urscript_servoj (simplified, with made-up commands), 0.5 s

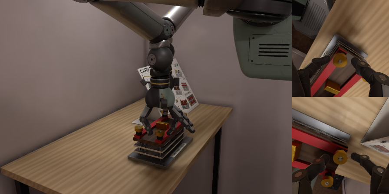R joints 107 28 -127 119 -58 0 -122, 431 -146 921, -1 0 -100, 46 -89 0, 43, tips 0 -31 145, 23 103 129, 0 29 147, -23 103 129. L joints 99 16 -116 125 -66 -6 45, 356 56 922, 0 1 -100, 88 48 1, 43, tips 0 31 145, 23 -101 131, 0 -29 147, -23 -103 129. Torso joints 795. Base. Camera 22 748 1250, 47 -84 -27, -88 -48 -2
right: servoj([1.8594, 0.4958, -2.2133, 2.0738, -1.0180, -0.0024, -2.1285])
right: rq_move(169)
right: set_thumb([0.000, -0.031, 0.145])
right: set_index([0.023, 0.103, 0.129])
right: set_middle([0.000, 0.029, 0.147])
right: set_ring([-0.023, 0.103, 0.129])
left: servoj([1.7307, 0.2793, -2.0183, 2.1868, -1.1594, -0.1062, 0.7823])
left: rq_move(169)
left: set_thumb([0.000, 0.031, 0.145])
left: set_index([0.023, -0.101, 0.131])
left: set_middle([0.000, -0.029, 0.147])
left: set_ring([-0.023, -0.103, 0.129])
set_torso([0.795])
set_base([0.000, 0.000, 0.0000])

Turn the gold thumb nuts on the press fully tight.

right: servoj([1.8604, 0.4979, -2.2133, 2.0771, -1.0191, -0.0037, -2.1277])
right: rq_move(193)
right: set_thumb([0.000, -0.025, 0.145])
right: set_middle([0.000, 0.023, 0.147])
right: set_ring([-0.023, 0.102, 0.129])
left: servoj([1.7291, 0.2784, -2.0186, 2.1857, -1.1593, -0.1076, 0.7822])
left: rq_move(192)
left: set_thumb([0.000, 0.026, 0.145])
left: set_index([0.023, -0.103, 0.129])
left: set_middle([0.000, -0.022, 0.147])
left: set_ring([-0.023, -0.102, 0.129])
set_base([0.000, 0.000, -0.0003])
